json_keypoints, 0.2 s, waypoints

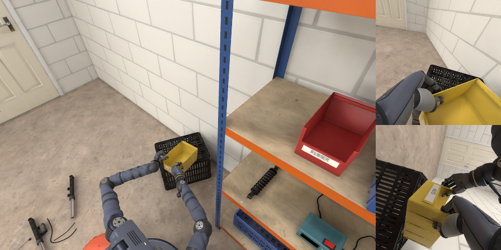R 617 338 424, 85 30 -42, -30 95 7, 0, tips 15 39 124, 19 51 125, 3 51 126, -13 51 121, -27 49 109. L 605 485 429, 74 -10 -66, -6 -99 8, 0, tips 15 -40 124, 21 -52 125, 4 -52 126, -13 -50 122, -27 -50 109. Camera 109 -393 1707, 46 55 -70, 71 -70 -8
{"right": {"points": [515.0, 301.9, 475.0, 620.5, 328.8, 423.5, 614.4, 347.8, 424.9], "thumb": [15.1, 39.1, 123.8], "index": [19.3, 51.3, 125.4], "middle": [2.5, 50.9, 126.0], "ring": [-13.4, 51.2, 121.0], "little": [-27.5, 48.9, 109.5]}, "left": {"points": [515.7, 496.6, 508.4, 604.2, 474.8, 429.7, 605.3, 494.7, 428.0], "thumb": [14.8, -39.6, 124.0], "index": [21.4, -52.5, 125.0], "middle": [4.0, -51.9, 125.5], "ring": [-12.6, -50.3, 121.7], "little": [-27.5, -49.8, 109.4]}}

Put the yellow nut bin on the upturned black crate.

{"right": {"points": [514.8, 301.7, 472.3, 620.4, 329.2, 421.4, 614.3, 348.2, 422.9], "thumb": [16.5, 65.2, 111.8], "index": [19.3, 36.3, 118.4], "middle": [4.1, 42.2, 121.1], "ring": [-11.2, 43.1, 116.8], "little": [-27.3, 49.4, 109.2]}, "left": {"points": [515.0, 497.5, 505.3, 603.8, 474.9, 427.1, 605.1, 494.8, 425.4], "thumb": [18.6, -68.7, 109.9], "index": [19.1, -32.5, 114.9], "middle": [4.4, -46.1, 122.7], "ring": [-12.2, -48.8, 120.7], "little": [-27.4, -49.8, 108.7]}}
